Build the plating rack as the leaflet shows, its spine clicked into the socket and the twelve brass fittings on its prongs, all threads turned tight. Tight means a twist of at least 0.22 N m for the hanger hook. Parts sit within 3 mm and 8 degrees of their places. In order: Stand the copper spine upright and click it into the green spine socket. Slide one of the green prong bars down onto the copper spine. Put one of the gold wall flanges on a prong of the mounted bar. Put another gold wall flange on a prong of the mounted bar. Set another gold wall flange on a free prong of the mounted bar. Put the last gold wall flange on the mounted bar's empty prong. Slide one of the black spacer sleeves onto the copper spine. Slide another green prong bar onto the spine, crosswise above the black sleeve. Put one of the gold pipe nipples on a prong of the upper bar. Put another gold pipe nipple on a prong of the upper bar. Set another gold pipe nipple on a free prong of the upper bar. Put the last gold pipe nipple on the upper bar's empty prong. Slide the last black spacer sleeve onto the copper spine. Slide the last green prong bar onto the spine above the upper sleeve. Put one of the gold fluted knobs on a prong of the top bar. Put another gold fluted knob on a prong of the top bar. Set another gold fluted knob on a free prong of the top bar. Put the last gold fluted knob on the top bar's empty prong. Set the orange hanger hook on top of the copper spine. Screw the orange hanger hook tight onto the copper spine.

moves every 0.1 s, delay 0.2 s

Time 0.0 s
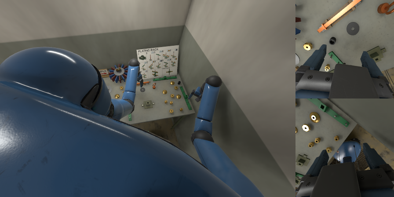C561 R590673335500600500583500444094e567637263 L474690389500600500583500444094e466645311

hold
B502502503
B507508509
B514516518
B520524527
B524530534
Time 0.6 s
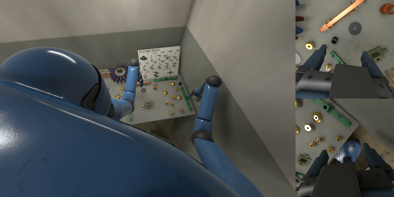C561 R590673336500600501583501444094e566637265 L474689390500600501583501444094e465646314

B527534538
B529535540
B528534539
B525532536
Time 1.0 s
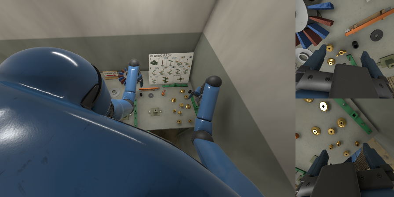C562 R590673335500600500583500444094e568637258 L474691389500600500583500444094e468645308

B521527531
B517521524
B511513516
B505506508
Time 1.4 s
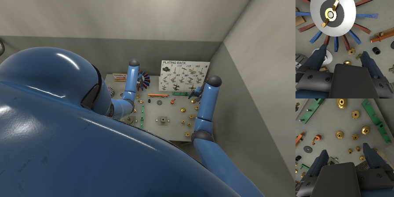C562 R591673335500600500583500444094e568637262 L475691389500600500583500444094e466645310

hold
hold
hold
hold
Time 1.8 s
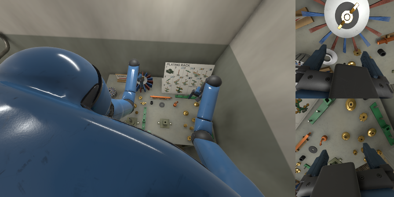C561 R590673335500600500583500444094e567637263 L474690389500600500583500444094e466645311

hold
hold
hold
hold
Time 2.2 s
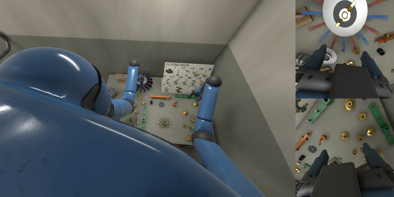C561 R590673335500600500583500444094e567637262 L474690389500600500583500444094e466645311

hold
L505500497500502501460
L510502495499505501460
L517504492497509502460
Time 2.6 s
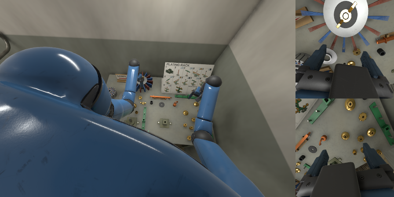C561 R590673336500600500583500444094e567637263 L475690389499600500582500443094e466646311

L524505490496512503500
L528505488495514504500
L529504487495516505460
L528504487495517505465
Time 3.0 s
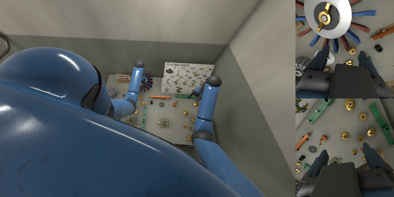C562 R590673335500600500583500444094e567637262 L485693384495600495571500430065e470645310

L527505487496517505500
L525505488496517506500
L525505489497517506500
L525504490497517506500
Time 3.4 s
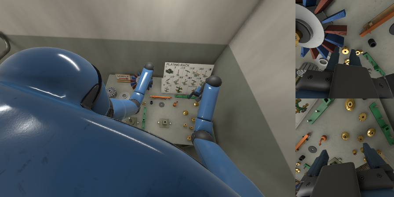C561 R590673336500600500583500444094e567637263 L497695379484598491551500414030e477644311

L525505489497516506500
L526506489498516506500
L526507490498517506500
L526508490499517507500
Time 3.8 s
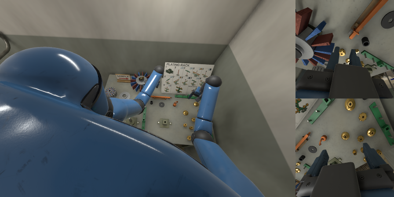C561 R590673336500600500583500444094e567637263 L508697375472596492527500404030e484643310

L526511490499517507500
L523516491500515506500
L519518494500513505500
L512517496500510503500
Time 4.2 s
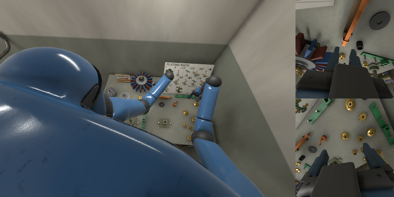C561 R590673336500600500583500444094e567637263 L519702371461592499502500400030e491641309

L505514498500506502500
L502510499
L500506500
L500504500
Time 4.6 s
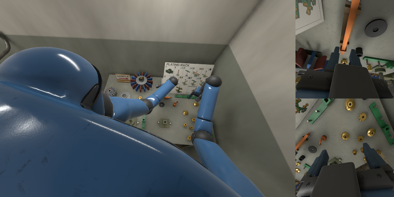C561 R590673336500600500583500444094e567637263 L522709369458590503492500400030e494640309

L500504499
hold
L500501500
hold
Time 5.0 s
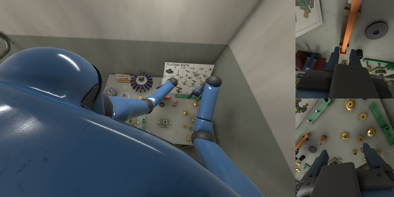C561 R590673336500600500583500444094e567637263 L522711369458591503492500400030e495639310

hold
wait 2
L500510500
L500520501
L500520501
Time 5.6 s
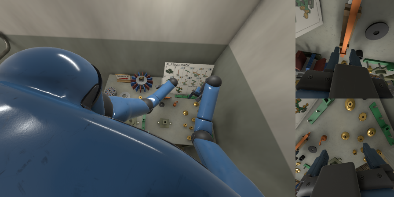C561 R590673336500600500583500444094e567637263 L522713370458591503492500400030e495639310

L500515501
L500508500
L500502500501500499500
hold
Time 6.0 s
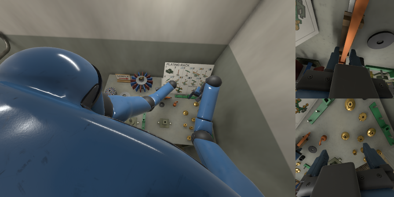C561 R590673335500600500583500444094e567637262 L522719370458591503492500400030e497637313

hold
hold
hold
R500500500500500500460 L500500500500500500471
R500499500500500500460
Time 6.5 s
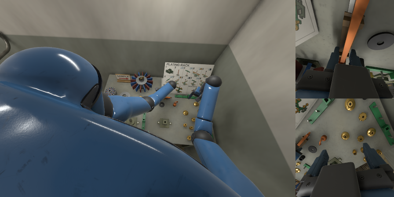C561 R590673336500600500583500444094e567637263 L522719370459591504492501400030e497637312

R500499499500500500460
hold
R500500500500500500460
R500500500500500500467
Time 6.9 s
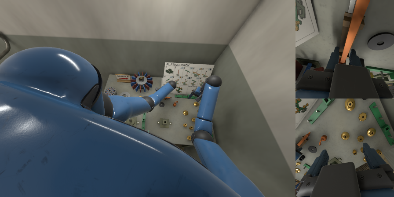C561 R590673335500600500583500444088e567637263 L522719370458591504492501400030e497637312

hold
hold
R501501499501501500500 L500496500
R504503496502503499500 L500490499500500499500
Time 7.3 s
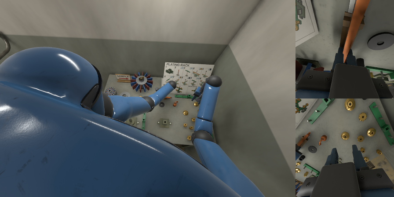C561 R590673335500600500583500444040e567637263 L522719370458591504492501400012e497637312

R508506492503505498500 L502483496499500495500
R513510488504508496500 L503477489499500490500
R518513485506512495500 L505475482499500486500
R520514483507514494500 L505478477499500483500
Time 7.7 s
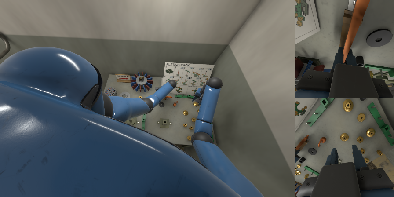C562 R592674334501600502580500441040e567639259 L523716369461592503492500400012e494640309

R520514483507514493500 L506481475499500482500
R520514484506515492500 L507484474498500482500
R519514485506515492500 L508487474498500482500
R519514485506515492500 L507488474498500481500
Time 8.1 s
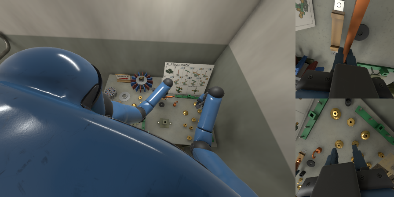C561 R602681327513598512565500424040e565646247 L525706359488599502492501400012e480649295

R519513484505514492500 L507489474498500481500
R519512484504514491500 L507489475498500482500
R519512484504515491500 L507489475499500482500
R519512484504515491500 L507489474499500481500
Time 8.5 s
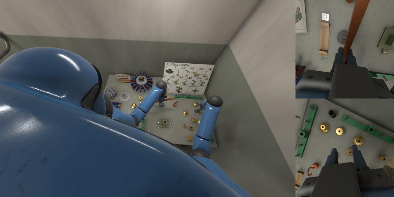C561 R610688320528595515547500412040e562649239 L529701347516599499492500400012e470653283

R519513484503514490500 L506489474498500481500
R519513483503514490500 L506489475498500482500
R520513482502515490500 L506489475498500482500
R520514481501515490500 L506488474498500481500
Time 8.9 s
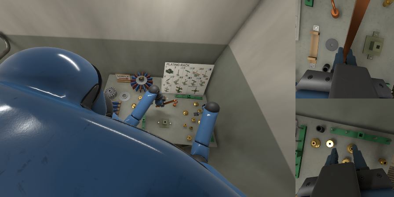C561 R619693313544589512526500403040e560651233 L532696336543590497492500400012e460654271

R520513481501514491500 L506488473499500481500
R519514482501513492500 L506488473499500482500
R514514486500510493500 L505488472498500482500
R508512491500507495500 L505490470498500481500
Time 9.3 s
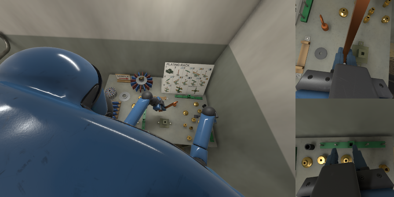C561 R628699305558582502504500400040e560652231 L534691324566575495493500400012e452652258

R504508496500504497500 L505494470499500482500
R501506499 L505498471499500483500
R500504500 L503504477498500486500
R500504500 L501510486499500490500
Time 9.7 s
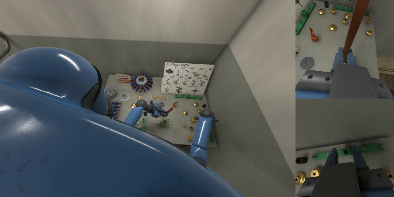C561 R631704302563578497495500400040e560651232 L537688313582557494493500400012e447649249

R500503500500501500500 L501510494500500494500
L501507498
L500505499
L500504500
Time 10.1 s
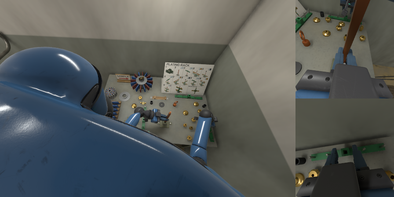C561 R631706302563578496494500400040e560651232 L538691306590542494493500400012e444647244

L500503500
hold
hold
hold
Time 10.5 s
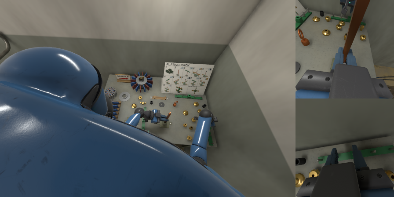C561 R631706302563578496494500400040e560651232 L538693306590542494493500400012e444648244

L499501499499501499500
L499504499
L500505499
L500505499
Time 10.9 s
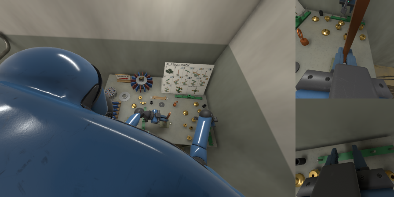C561 R631706302563578496494500400040e560651232 L538694306591542493492500400012e444648245

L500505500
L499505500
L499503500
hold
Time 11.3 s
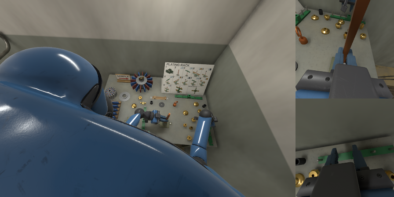C561 R631706302563578496494500400040e560651232 L538697306591541493492499400012e445648245

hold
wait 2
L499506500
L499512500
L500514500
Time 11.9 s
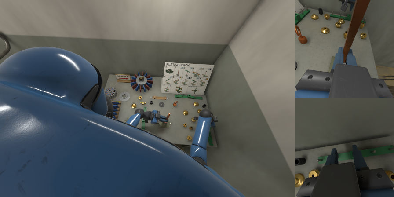C561 R631706302563578496494500400040e560651232 L538698306591541493492499400012e445648246

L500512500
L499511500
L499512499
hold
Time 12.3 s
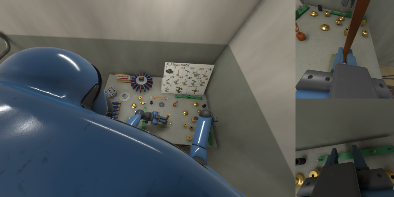C561 R631706302563578496494500400040e560651232 L538702306591541492492499400012e446649247

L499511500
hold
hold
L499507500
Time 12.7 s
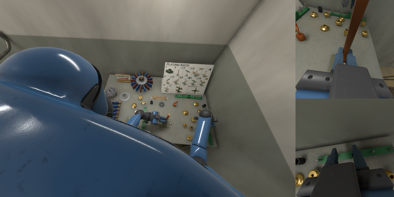C561 R632706302563578496494500400040e561651233 L538703307592539492492500400012e447649249

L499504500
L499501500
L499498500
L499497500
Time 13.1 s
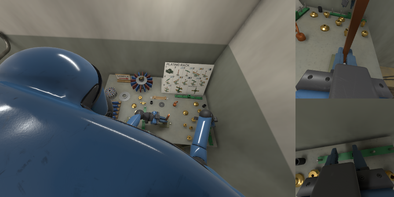C561 R631706302563578496494500400040e560651232 L538703306592540492492500400012e447649248

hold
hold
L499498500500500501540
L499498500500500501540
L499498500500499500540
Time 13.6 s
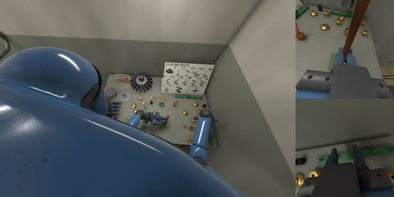C561 R631706301563578496494500400040e560651232 L538703306591541492492500400012e446649247

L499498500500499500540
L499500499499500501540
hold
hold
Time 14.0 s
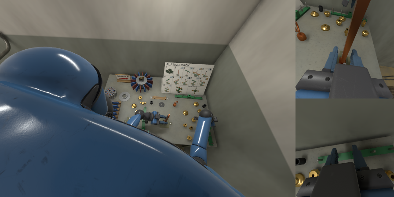C561 R631706302563578496494500400040e560651232 L538702306591541493493499400050e446649247

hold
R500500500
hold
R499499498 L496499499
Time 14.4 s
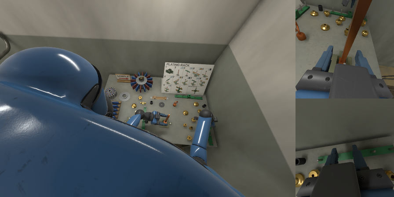C561 R631706302563578496494500400040e560651232 L538702306591542493492499400061e446649247

R497497495 L491498500
R494494491 L484496504501502503500
R492492487 L475494510502505508500
R492495487 L471494515502507512500
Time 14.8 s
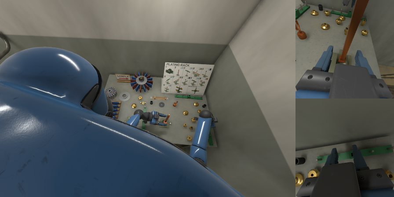C561 R630704299563578496494500400040e559652230 L534701307590543492491499400061e447648245

R495502491500500499500 L471494519502508514500
R498506496 L472495523502509516500
R499507499 L473495525503509516500
R500505500 L475495526503509515500
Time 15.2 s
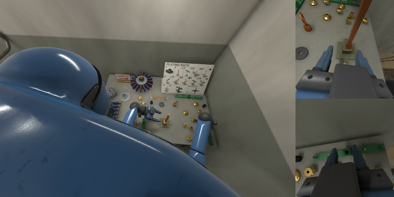C561 R628705296563577496494500400040e557653226 L521699315578561484480500402061e455650248

R500502500 L477495525504508514500
L480495522503506511500
L486496515502504507500
L492497509502503504500
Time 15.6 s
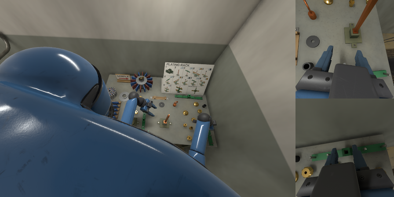C561 R628706295563577496494500400040e557653225 L511697325562575479469499405061e459653259

R500500500 L497499503501501502500
hold
hold
hold
